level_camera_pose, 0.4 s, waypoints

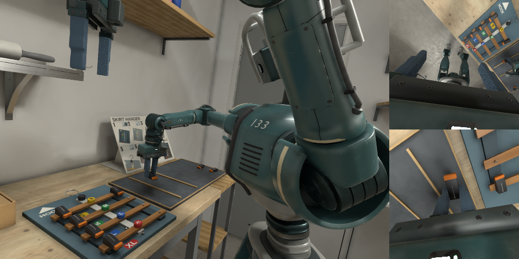R -137 325 856, -1 100 0, -66 0 -75, 21. L -188 -30 414, 0 100 0, -9 0 100, 110. Base. Camera 425, 2 15 99, 99 -13 0
R466581464499600500434500425021 L453493354500600500491500600110 B500500500

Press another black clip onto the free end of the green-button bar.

R454586442499600500448499415012
